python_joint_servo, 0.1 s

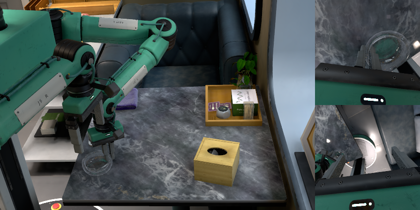R joints 104 54 -81 123 108 -102 72, 448 -225 1090, 0 0 -100, 0 -100 0, 110. L joints 82 23 -112 128 68 -74 62, 337 43 785, -2 -1 -100, -74 -68 2, 9. Torso joints 598. Camera 908 -956 1683, -30 79 -53, 95 31 -8
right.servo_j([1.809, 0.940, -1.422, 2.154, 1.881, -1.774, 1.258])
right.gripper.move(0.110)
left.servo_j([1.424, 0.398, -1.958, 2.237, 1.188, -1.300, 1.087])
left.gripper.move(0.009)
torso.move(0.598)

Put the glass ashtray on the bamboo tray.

left.servo_j([1.431, 0.395, -1.957, 2.244, 1.187, -1.313, 1.101])
left.gripper.move(0.000)
